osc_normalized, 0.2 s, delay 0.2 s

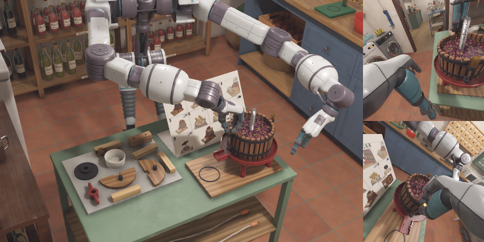R 732 232 248, 0 6 -100, -19 98 5, 3, tips 22 47 153, 31 73 154, 6 67 154. L 802 531 182, -22 -16 -96, -66 75 3, 85, tips 21 14 152, 22 -129 153, 8 -55 94. Base. Camera 2112 -333 1449, -76 20 -62, 23 97 3

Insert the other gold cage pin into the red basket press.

[0.000, 0.000, -0.015, 0.000, 0.000, 0.000, 1.00, -0.011, -0.079, 0.026, 0.006, 0.065, 0.025, 0.001, 0.026, 0.015, 0.000, 0.000, 0.000, 0.000, 0.000, 0.000, -0.22, 0.000, -0.038, 0.003, 0.000, 0.063, 0.005, 0.000, 0.000, 0.000, 0.000, 0.000, 0.000]
